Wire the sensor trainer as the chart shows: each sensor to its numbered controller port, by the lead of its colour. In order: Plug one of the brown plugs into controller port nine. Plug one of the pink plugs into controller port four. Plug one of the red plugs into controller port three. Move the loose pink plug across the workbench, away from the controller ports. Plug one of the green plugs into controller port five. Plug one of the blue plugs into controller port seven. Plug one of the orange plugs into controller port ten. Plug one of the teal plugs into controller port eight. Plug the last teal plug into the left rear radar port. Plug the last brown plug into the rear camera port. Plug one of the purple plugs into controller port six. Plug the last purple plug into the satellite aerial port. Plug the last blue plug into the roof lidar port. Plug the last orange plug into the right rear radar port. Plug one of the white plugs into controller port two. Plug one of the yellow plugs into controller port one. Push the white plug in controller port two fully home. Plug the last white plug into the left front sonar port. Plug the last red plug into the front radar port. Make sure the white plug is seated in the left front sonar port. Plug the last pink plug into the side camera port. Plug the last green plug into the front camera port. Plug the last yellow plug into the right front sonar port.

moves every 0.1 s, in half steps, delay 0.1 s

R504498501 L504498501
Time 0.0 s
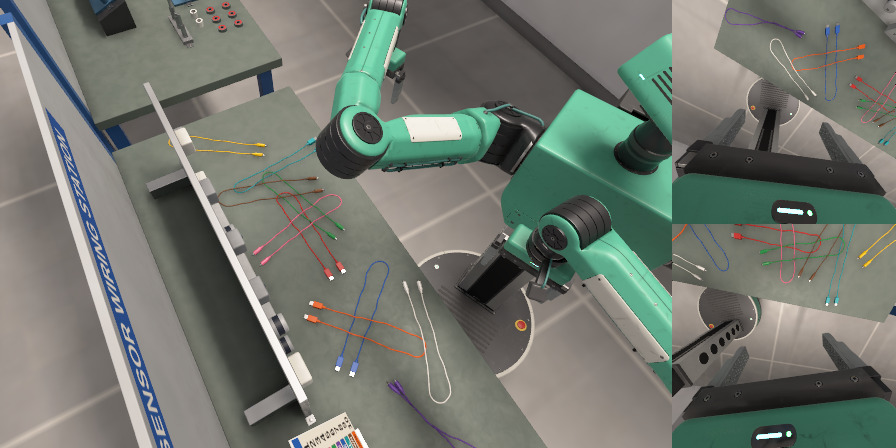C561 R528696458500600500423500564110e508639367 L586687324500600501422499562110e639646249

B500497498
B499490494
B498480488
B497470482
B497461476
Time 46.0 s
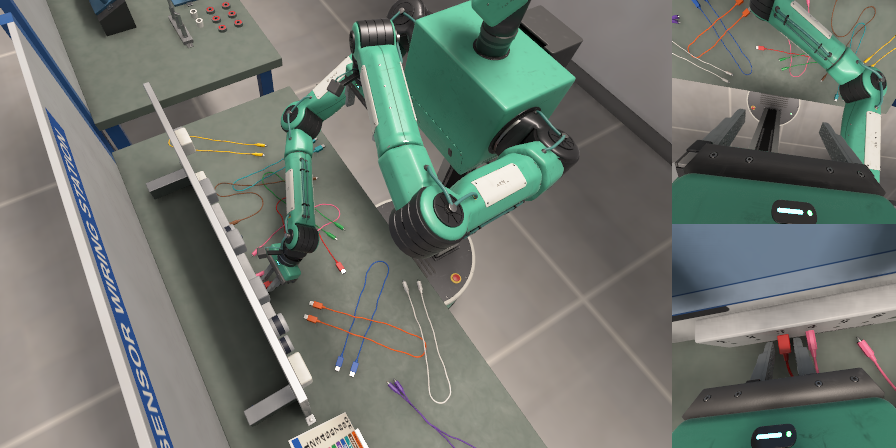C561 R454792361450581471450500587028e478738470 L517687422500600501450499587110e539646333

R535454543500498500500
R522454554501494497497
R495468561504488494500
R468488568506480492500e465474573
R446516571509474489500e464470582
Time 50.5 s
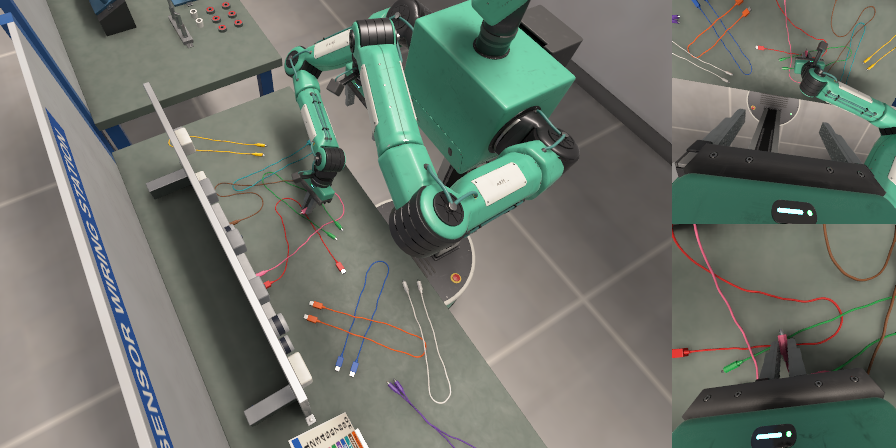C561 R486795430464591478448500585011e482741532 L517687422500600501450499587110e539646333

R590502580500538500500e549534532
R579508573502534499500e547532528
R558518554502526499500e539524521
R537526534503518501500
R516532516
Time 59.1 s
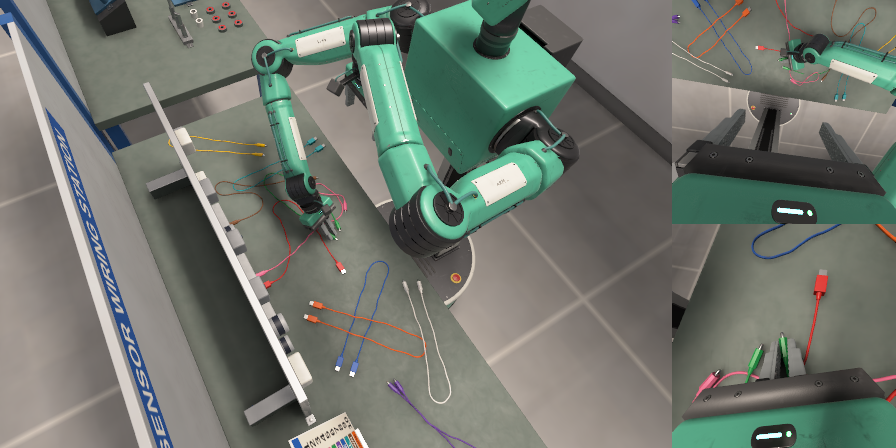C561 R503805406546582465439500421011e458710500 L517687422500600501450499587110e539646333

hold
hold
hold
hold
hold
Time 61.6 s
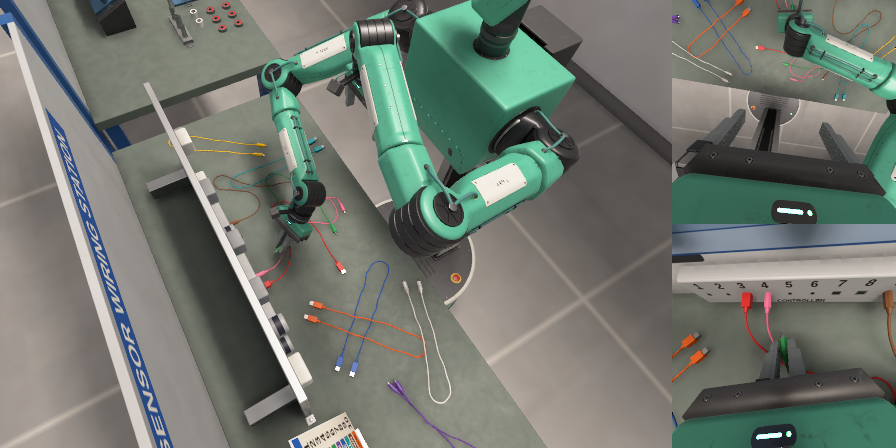C561 R459790386453582467444500583011e465725493 L517687422500600501450499587110e539646333

R466520480501524502500e512514460
R461522477501512502500e508508468
R463518479
R471510482
R482504489
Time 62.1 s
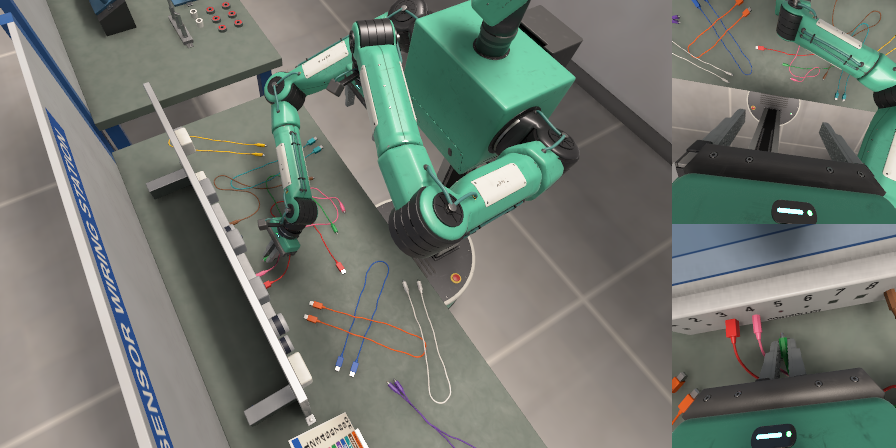C561 R450795381450582472451500587012e467727485 L517687422500600501450499587110e539646333

R491498492
R497498497
hold
hold
hold
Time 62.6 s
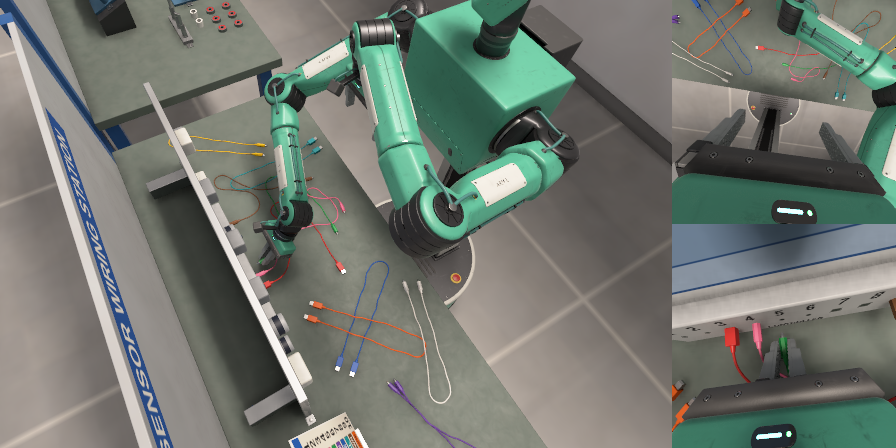C561 R449795380450582472451500587012e467727485 L517687422500600501450499587110e539646333

hold
hold
hold
R503496501
hold
hold
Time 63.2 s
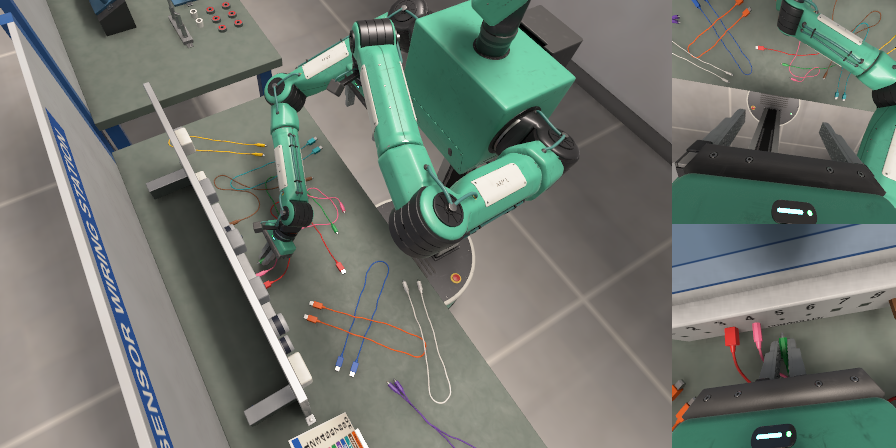C561 R449795380450582472451500587012e467727485 L517687422500600501450499587110e539646333

hold
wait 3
R493498498
R484496495
R480496492
R480498492
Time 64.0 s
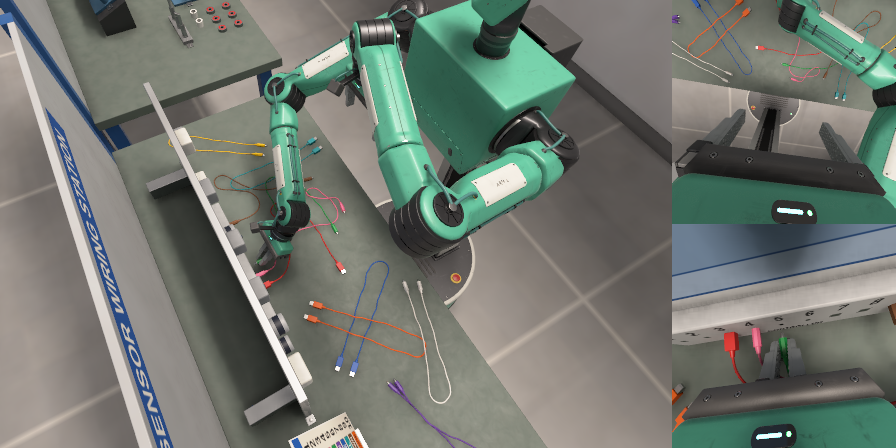C561 R446794379450582472451500587011e466727484 L517687422500600501450499587110e539646333

R485498492
R489498493
R492498496
hold
hold
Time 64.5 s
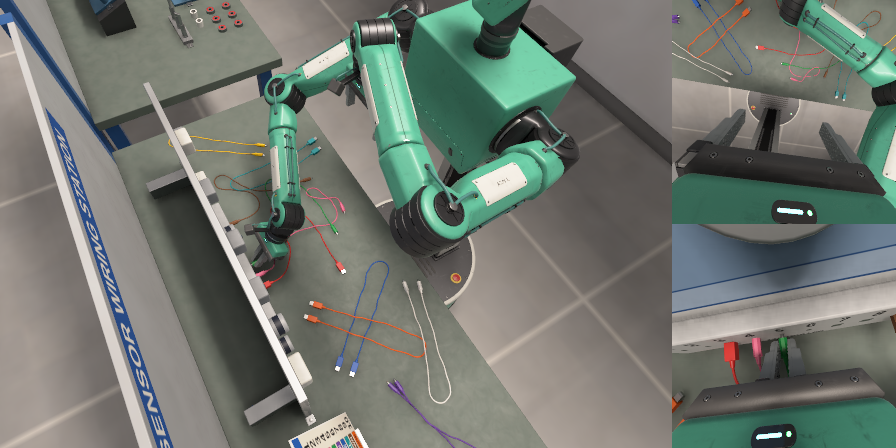C561 R443794378450582472451500587011e467726483 L517687422500600501450499587110e539646333

R490498495
R484498491
R482498489e497492486
R479500488
R484498491
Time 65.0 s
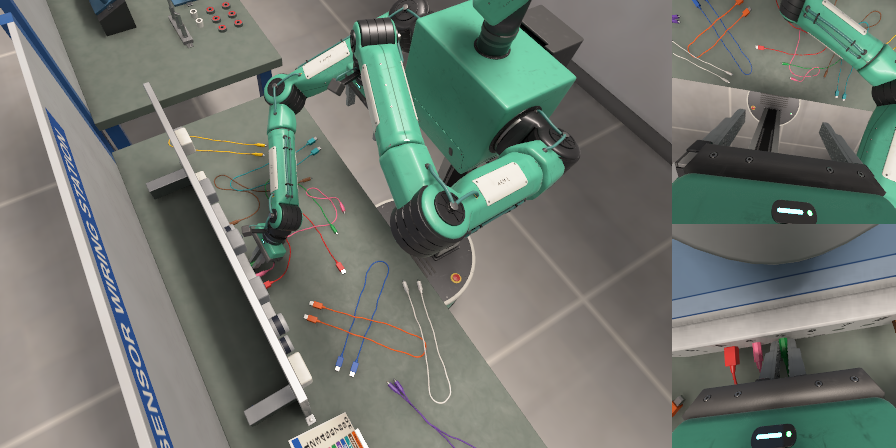C561 R442794377451583472451500587012e466725481 L518687423500600501450499587110e539646333

hold
hold
R493498498
R503498501
R503498503
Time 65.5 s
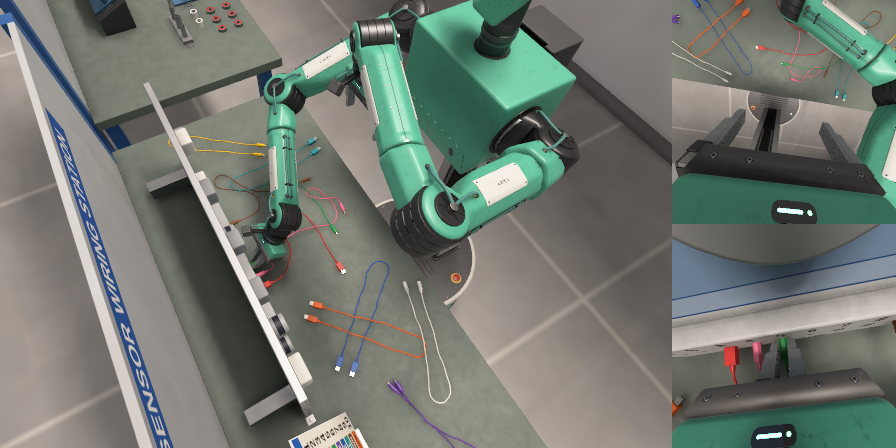C561 R442794377450582472451500587011e466725482 L517687422501600501450499587110e539646333

hold
hold
hold
R500498500500500500512
hold
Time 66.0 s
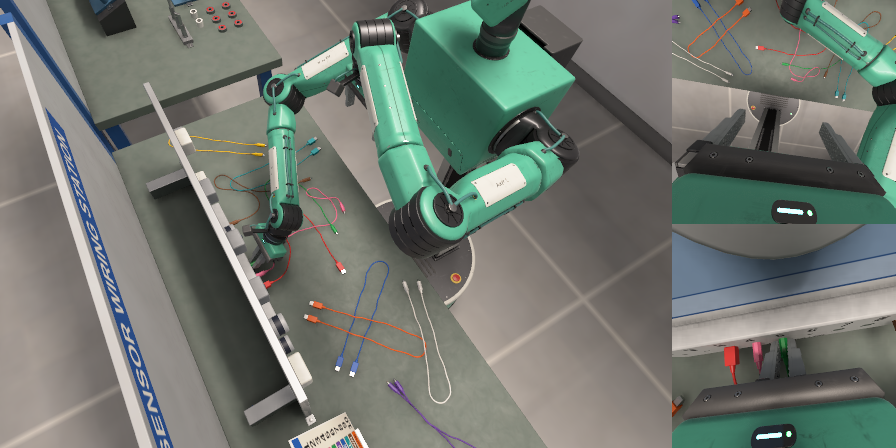C561 R442794377450582472451500587020e466726482 L517687422500600501450499587110e539646333

hold
hold
hold
R507492502
R515484508
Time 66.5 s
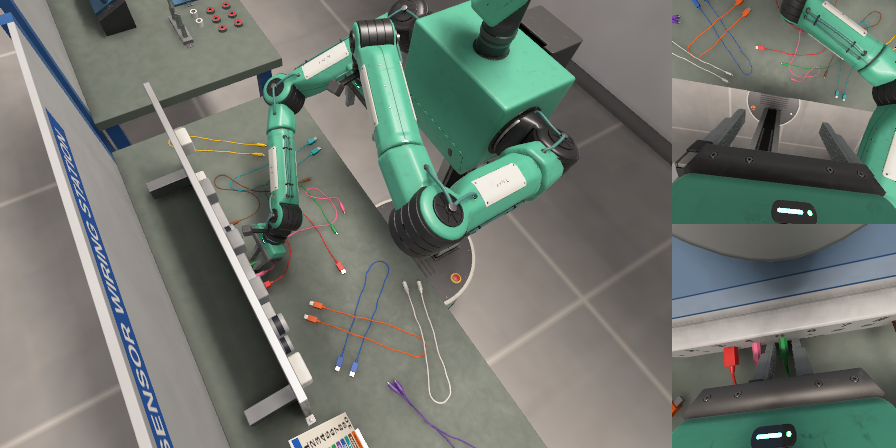C561 R443794377450582471450500587023e466725482 L517687422500600501450499587110e539646333

R527472518
R542464530
R550460549500498500500e487486544
R549462570500496500503e485482562
R538466589500494500500e486482585
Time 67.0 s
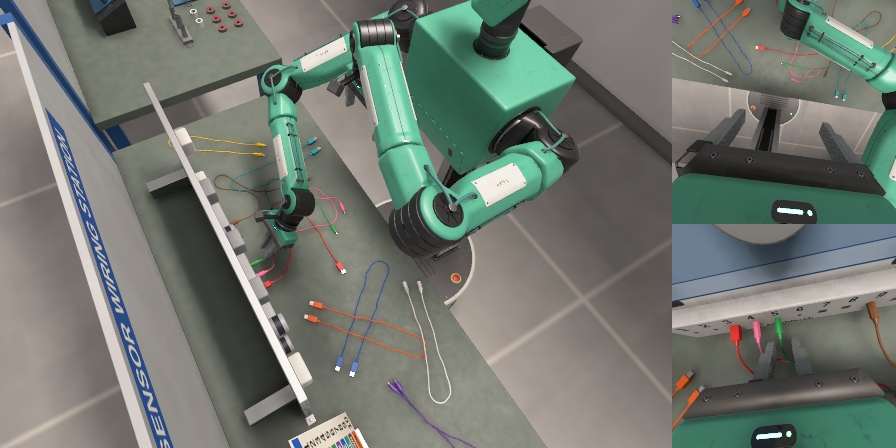C561 R453785388450582470449500586026e463723493 L517687422500600501450499587110e539646333

R526472603500490500500e489478601
R515474613502486499500
R508476618502482499500
R506478620500476500500
R506478620500472500500e520440641
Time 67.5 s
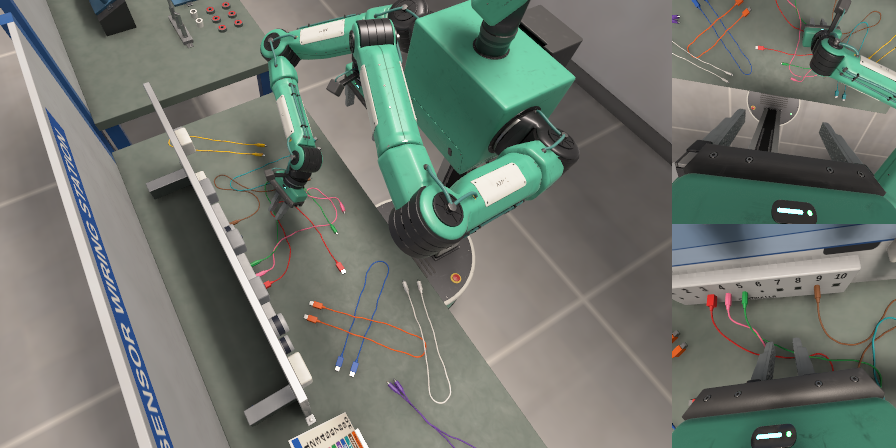C561 R457777422456582462434500576026e463714527 L517687422500600501450499587110e539646333

R506476620502468499500
R506476618502466499500
R506476618500466500500
R506478620500464500500
R506476620500464500500
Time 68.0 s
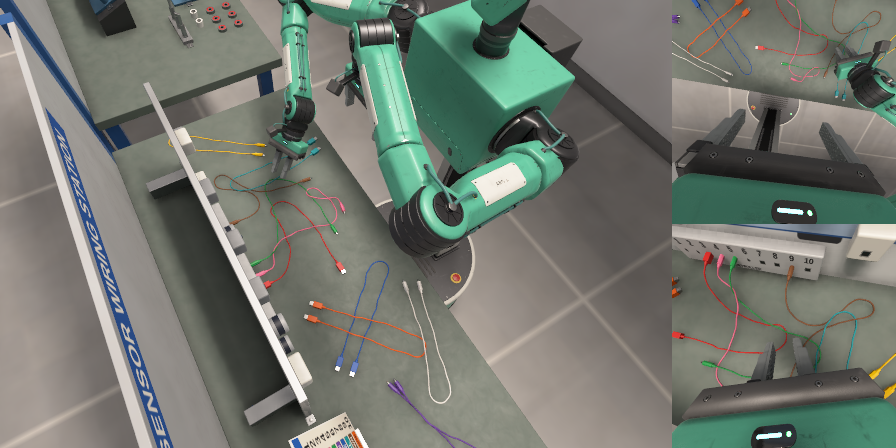C561 R459772452469582452415500553026e478694565 L517687423500600501450499587110e539646333

R505476616500466500500
R505478608500468500500
R505480602500470500500
R504480594502472499500
R506482587502474499500
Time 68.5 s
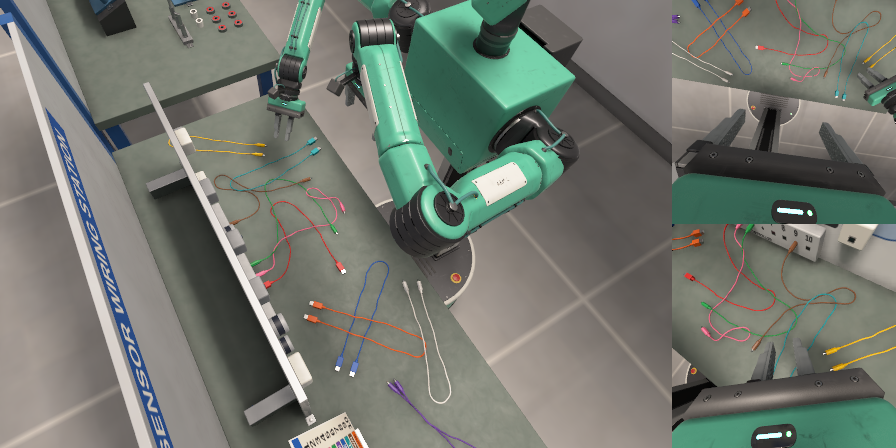C561 R460766483486582444403500524026e503679587 L517687423500600501450499587110e539646333

R506486568500480500500
R505490547500486500500
R504494524500492500500
R503496508500496500500
hold
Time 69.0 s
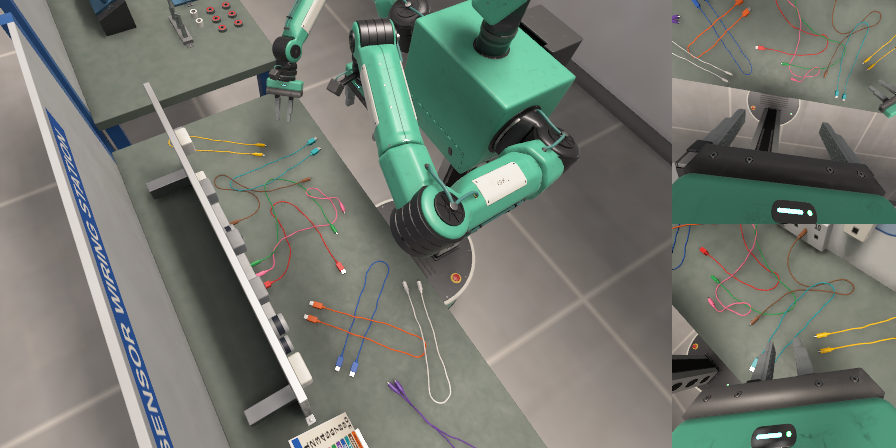C561 R461764493492582443401500515026e512675591 L517687422500600501450499587110e539646333

hold
hold
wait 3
R503498497
hold
R504498499
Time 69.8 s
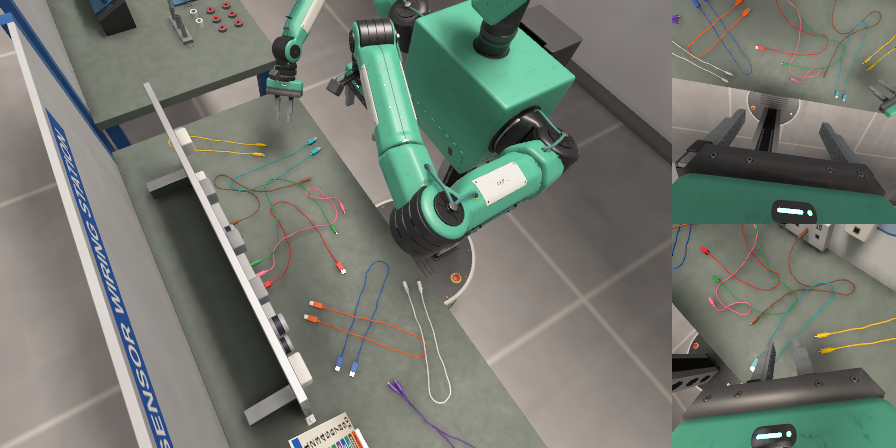C561 R461764492492582443401500515026e512675591 L517687422500600501450499587110e539646333

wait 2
L504500499
L506504498503496497500
L509508495510488492500
L512514492515482489500e514522472
L517520488520476483500e521526463
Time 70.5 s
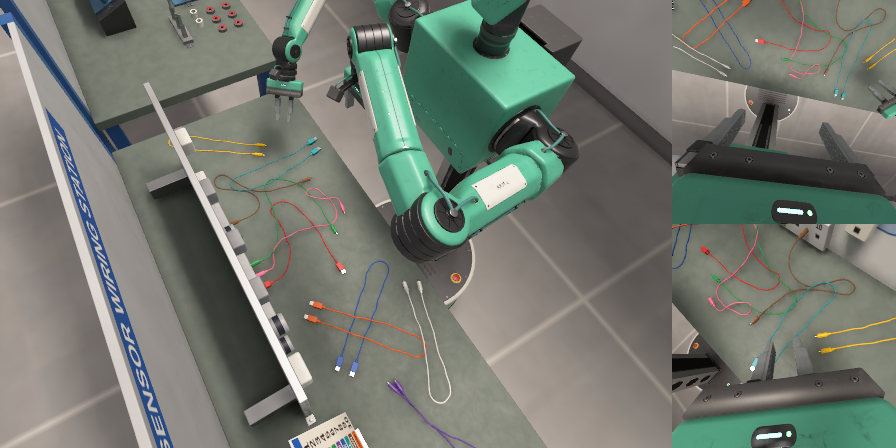C561 R461764492492582443401500515026e512675591 L519689421507599510441496581110e540649329

L521524487524468477500e525540456
L523528486528460470500e533552447
L525528485532454464500e544558441
L525528487535448459500e551568439
L525526485535440453500e561574437
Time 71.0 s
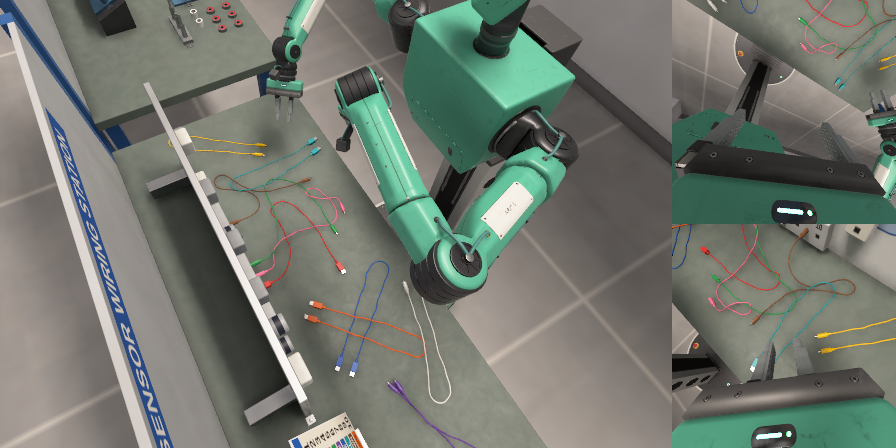C561 R461764492492582443401500515026e512675591 L524697418527585545412503548110e551663314

L522522484537436446500e574576437
L519520481537432439500e585576440
Re500506500 L512518479537428433500e598574446
L504518473537426429500e607568449
L497520465537426422500e613562458
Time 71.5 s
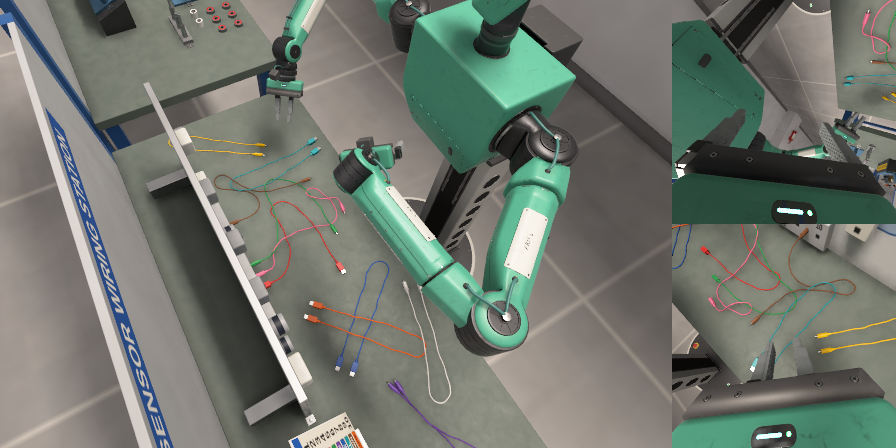C561 R461764492492582443401500515026e512676591 L526703412522544587416554494110e576683298

L491524454536426418500e620556466
L486530446536428418500
L485538437534430419500
L487548430533434417500
L490556425532436420500
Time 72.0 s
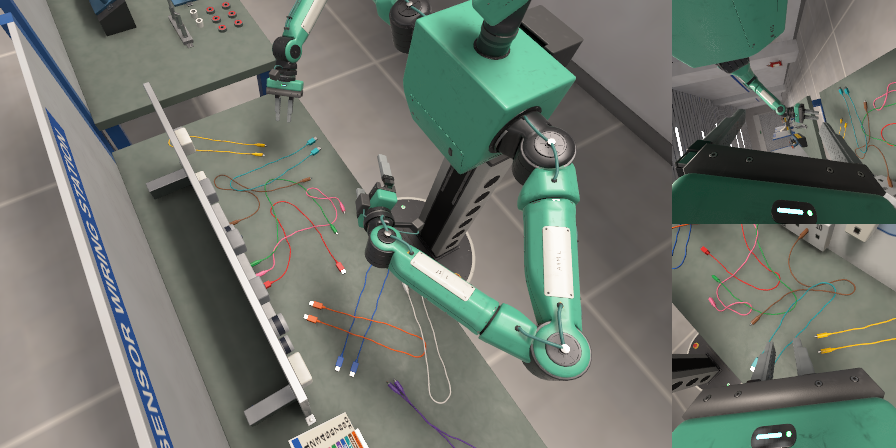C561 R461764492492582443401500515026e512676591 L522715394478511597492599487110e609694292

L496564423530440425500
L504566425530444431500
L512566429528450438500
L516562434524456446500
L521558442520460451500
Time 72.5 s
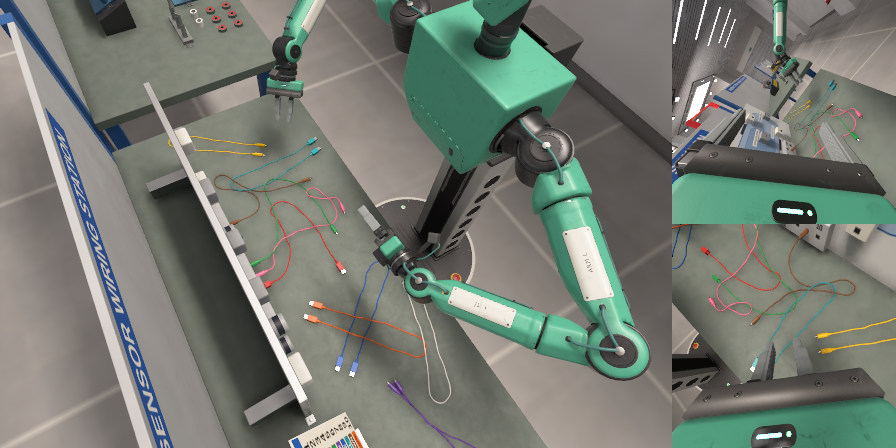C561 R461764492492582443401500515026e512676591 L524733375440514579549584523110e635694294

L522550453516468461500
L519538462513476470500
L515528474508482478500
L511514488504490488500
L505504496
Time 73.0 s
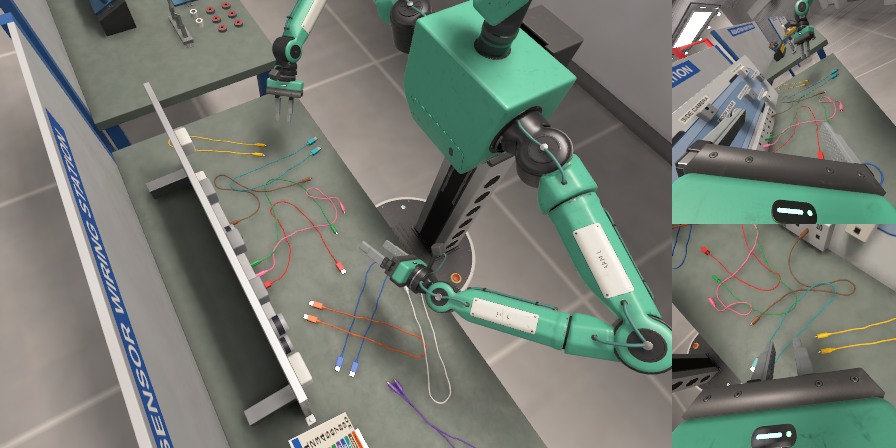C561 R461764492492582443401500515026e512676591 L528741367431521569560569540110e644691296

hold
L502498499
hold
hold
L498500501499498498500
